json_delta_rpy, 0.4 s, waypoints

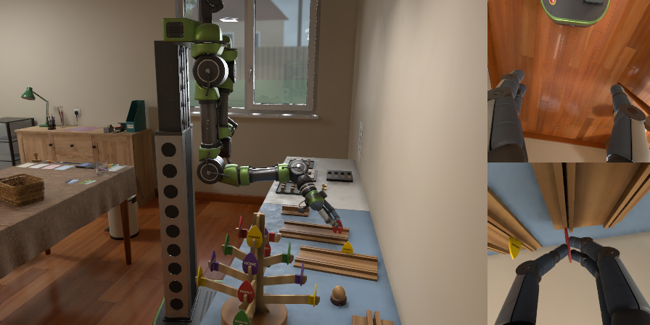R 549 -327 855, 66 -12 -74, 23 97 5, 0, tips 0 -7 143, 12 7 146, -12 6 146. L 17 422 887, 0 0 -100, -100 0 0, 126, tips 0 75 145, 12 -74 147, -12 -74 147. Base. Camera 273 -1616 1404, -5 97 -24, 100 5 0

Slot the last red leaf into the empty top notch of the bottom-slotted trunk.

{"right": {"position": {"x": -40.6, "y": -71.6, "z": 69.3}, "rotation": {"roll": -0.7, "pitch": 0.5, "yaw": -13.1}, "thumb": {"thumb_x": 0.0, "thumb_y": 28.7, "thumb_z": -19.4}, "index": {"index_x": 0.0, "index_y": -24.3, "index_z": -14.6}, "middle": {"middle_x": 0.0, "middle_y": -24.5, "middle_z": -14.7}}, "left": {"position": {"x": -0.3, "y": 0.0, "z": 0.0}, "rotation": {"roll": 0.1, "pitch": -0.1, "yaw": 0.0}}}
